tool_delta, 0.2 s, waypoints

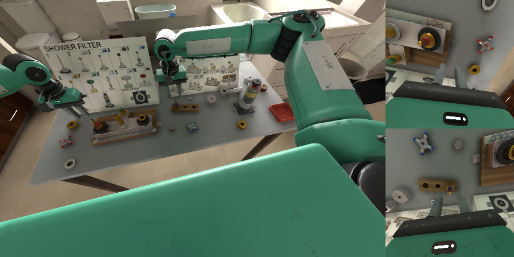R -82 418 447, 1 100 -1, -97 1 -23, 36. L -468 431 337, 0 100 1, -97 0 -24, 26. Base. Camera 526, 0 85 53, 100 0 0

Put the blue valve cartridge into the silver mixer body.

R499501510500499500500 L501499499 B500500500
